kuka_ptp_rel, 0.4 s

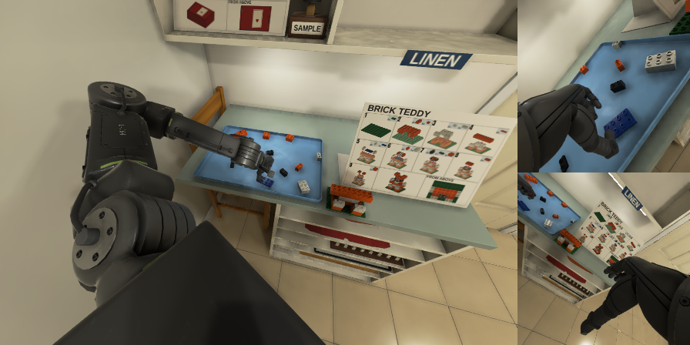R joints 4 98 29 142 101 -72 35, 351 -240 296, 0 0 -100, 92 39 0, 81, tips 13 -10 103, 18 89 104, 3 90 105, -11 90 102, -24 88 86. L joints 117 77 -144 129 36 -56 86, 436 325 45, 0 0 -100, -98 -21 0, 26, tips 13 -12 90, 13 -67 91, 5 -36 62, -8 -34 56, -18 -33 50. Torso joints 632. Base. Head 43 49. Camera 109 53 540, 48 45 -75, 68 -73 0

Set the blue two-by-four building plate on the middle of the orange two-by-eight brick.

R: PTP_REL {A1 -0.06, A2 0.07, A3 -0.02, A4 -0.05, A5 0.00, A6 0.08, A7 -0.03}
L: PTP_REL {A1 -3.38, A2 -1.84, A3 -0.10, A4 -1.66, A5 -3.25, A6 1.77, A7 3.36}
L: GRIP(26.6)
